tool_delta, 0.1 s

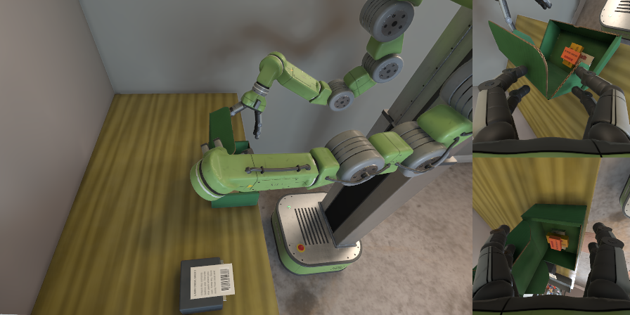R 56 616 682, -39 86 -33, 92 40 -2, 126, tips 18 -74 147, 18 74 147, -18 74 147, -18 -74 146. L -12 531 434, 1 71 71, 45 63 -63, 75, tips 19 46 147, 18 -46 147, -18 -45 146, -18 45 146. Base. Camera 1546, 5 76 65, 100 -7 0

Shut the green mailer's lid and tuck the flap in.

R488505504500500500500t500501500i500499500r500501500 L506497519500500500500t500500500i500499500m500500500r500500500 B500500500
